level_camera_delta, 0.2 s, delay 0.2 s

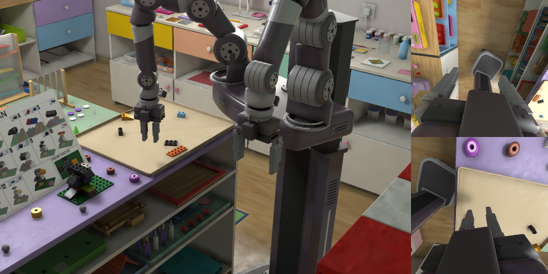R -179 918 1793, 1 100 0, -96 1 28, 30. L 135 702 1249, 0 100 0, -76 0 65, 94. Base. Camera 1777, 1 45 89, 100 -1 0

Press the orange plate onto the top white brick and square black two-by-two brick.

R557514543500534499500 L500500500500500500500 B500500500
